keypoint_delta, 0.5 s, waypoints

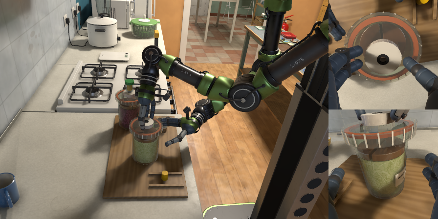R 32 657 885, -93 16 -33, -33 0 94, 123, tips 0 -70 145, 12 70 146, -12 69 146. L -35 583 859, 0 100 0, -24 0 -97, 61, tips 0 39 145, 12 -39 147, -12 -39 146. Base. Camera 774, 3 53 85, 100 -6 0

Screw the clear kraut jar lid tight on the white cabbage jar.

R500500500503499496499499504t500500500i500500500m500500500 L501499500509501494492501506t500500500i500499500m500500500 B500500500
